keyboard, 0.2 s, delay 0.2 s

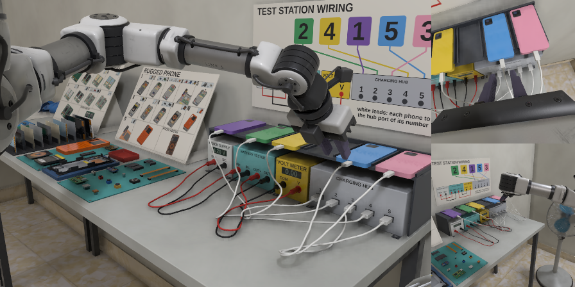R 237 237 779, 48 75 45, 69 0 -73, 30. Camera 407, 0 27 96, 100 1 0

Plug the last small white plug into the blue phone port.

> a26 r14 s24
